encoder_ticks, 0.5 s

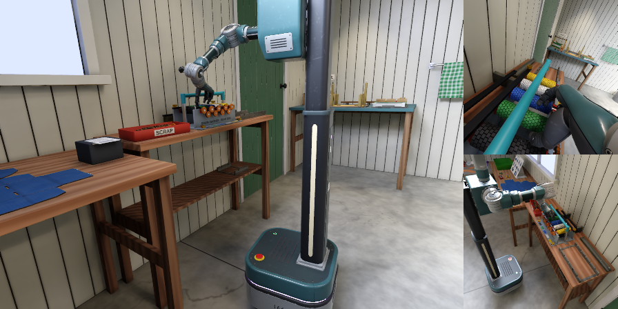R joints 96 11 -126 93 -107 102 7, 544 -106 949, 36 -21 -91, -14 -98 17, 59, tips 13 7 124, 24 77 126, 5 87 126, -10 40 66, -22 39 59. Torso joints 764. Base. Camera -290 1073 1015, 47 -84 -25, -88 -48 -4
3137,2173,613,3101,836,3212,2128,59,13,7,124,24,77,126,5,87,126,-10,40,66,-22,39,59,764,0,0,2048

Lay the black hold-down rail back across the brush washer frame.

3254,2300,668,3266,867,3185,1976,37,15,23,125,24,72,126,6,72,126,-10,41,66,-22,39,60,764,0,0,2048
